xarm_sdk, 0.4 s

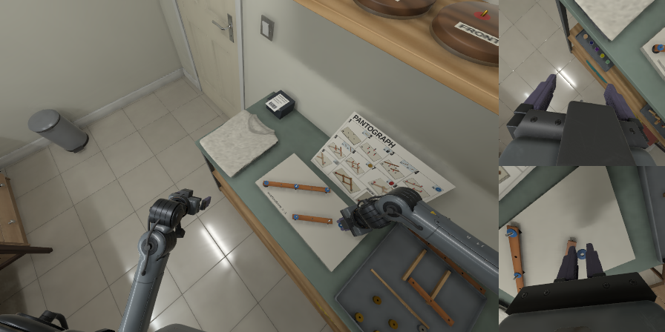R 411 -320 100, 0 0 -100, -85 -53 0, 19. L 369 261 163, 47 2 -88, 1 -100 -2, 94. Base. Camera 220 14 865, 42 10 -90, 23 -97 0
right.set_servo_cartesian([410.5, -320.1, 100.0, -179.9, -0.1, -58.1])
right.set_gripper_position(173)
left.set_servo_cartesian([368.6, 260.8, 163.2, -178.7, -28.0, -0.2])
left.set_gripper_position(850)
base.move(0.0, 0.0, 0.0)

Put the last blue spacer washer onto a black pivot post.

right.set_servo_cartesian([430.4, -293.2, 87.7, -179.9, -0.1, -61.3])
right.set_gripper_position(154)
left.set_servo_cartesian([368.7, 260.4, 163.3, -178.8, -28.0, -0.2])
base.move(-0.1, -0.1, 0.0)
